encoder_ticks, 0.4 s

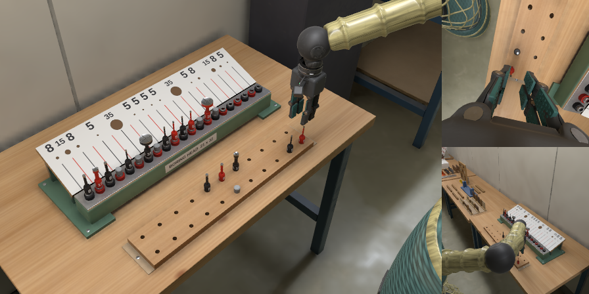R joints 164 58 12 122 -66 -68 -41, 572 -421 139, 1 1 -100, 97 -24 1, 30. Torso joints 524. Base. Camera 220 600 1043, 37 -61 -70, -85 -53 0
3912,2708,2179,3439,1294,1276,1587,30,524,0,0,2048

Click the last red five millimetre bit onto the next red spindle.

3852,2723,2149,3462,1219,1342,1618,30,524,0,0,2048
